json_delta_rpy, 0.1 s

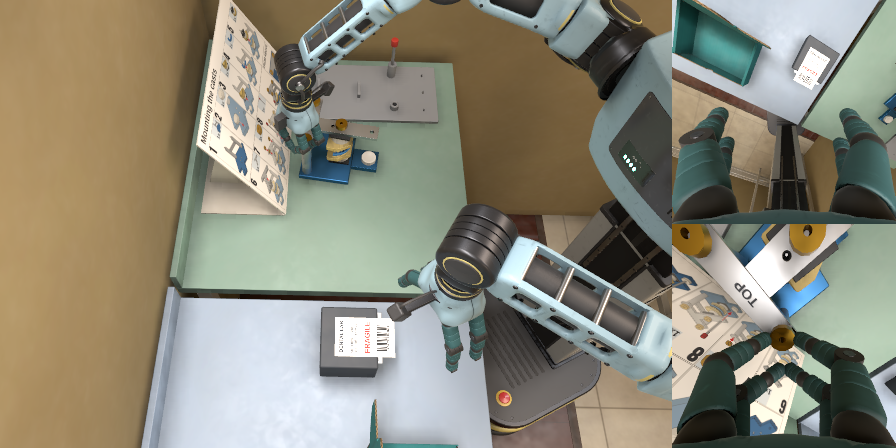R 511 -481 144, 0 0 -100, -28 96 0, 20, tips 18 -19 131, 19 17 131, -19 7 127, -19 -6 127. L 519 32 386, 0 0 -100, 0 -100 0, 112, tips 19 66 131, 19 -66 131, -19 -66 131, -19 66 131. Camera 774 197 1139, -22 -42 -88, -90 43 2

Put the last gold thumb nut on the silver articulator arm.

{"right": {"position": {"x": -0.2, "y": -1.0, "z": 1.1}, "rotation": {"roll": -0.1, "pitch": 0.0, "yaw": -1.5}, "grip": 0.21, "thumb": {"thumb_x": 0.0, "thumb_y": -2.1, "thumb_z": 0.0}, "index": {"index_x": 0.0, "index_y": 1.2, "index_z": 0.1}, "middle": {"middle_x": 0.0, "middle_y": 1.1, "middle_z": 0.0}, "ring": {"ring_x": 0.0, "ring_y": -2.0, "ring_z": 0.0}}}
